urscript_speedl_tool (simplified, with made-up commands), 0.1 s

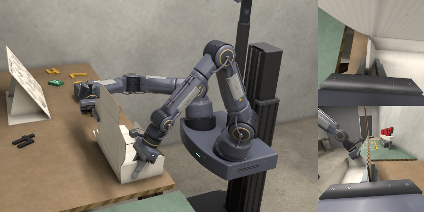R -224 691 1318, 38 13 -92, -92 -6 -39, 3. L -76 808 1123, -46 86 -21, -41 1 91, 25. Base. Camera 844, 1 43 90, 100 -2 0

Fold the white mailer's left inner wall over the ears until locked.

right: speedl(in_tool([0.000, 0.000, 0.000, 0.00, 0.00, 0.00]), a=5)
right: rq_move(255)
left: speedl(in_tool([0.000, -0.005, -0.004, 0.02, 0.00, 0.04]), a=5)
left: rq_move(219)
set_base([0.000, 0.000, 0.00])
